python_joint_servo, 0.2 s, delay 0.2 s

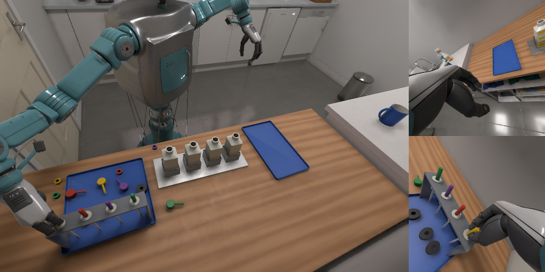R joints 8 67 45 65 65 -84 -31, 358 -730 172, -1 0 -100, 98 -18 -1, 4, tips 15 35 125, 24 55 126, 6 54 126. L joints 143 66 -114 140 80 -77 73, 401 238 278, 0 0 -100, -100 1 0, 46, tips 15 -16 124, 23 -77 125, 6 -77 126. Torso joints 309. Base. Camera 719 -676 710, -32 59 -75, 82 57 10
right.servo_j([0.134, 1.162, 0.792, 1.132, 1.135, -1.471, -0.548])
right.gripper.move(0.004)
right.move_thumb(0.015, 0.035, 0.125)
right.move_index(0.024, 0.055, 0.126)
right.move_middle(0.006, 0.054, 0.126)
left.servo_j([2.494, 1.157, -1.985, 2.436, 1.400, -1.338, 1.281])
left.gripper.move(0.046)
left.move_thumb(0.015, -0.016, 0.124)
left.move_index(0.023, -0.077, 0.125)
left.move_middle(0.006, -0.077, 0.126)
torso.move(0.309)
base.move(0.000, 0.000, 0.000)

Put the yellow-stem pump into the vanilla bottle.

right.servo_j([0.136, 1.167, 0.792, 1.133, 1.137, -1.477, -0.545])
right.gripper.move(0.000)
right.move_thumb(0.016, 0.048, 0.121)
right.move_index(0.023, 0.051, 0.124)
right.move_middle(0.006, 0.050, 0.124)
left.gripper.move(0.045)
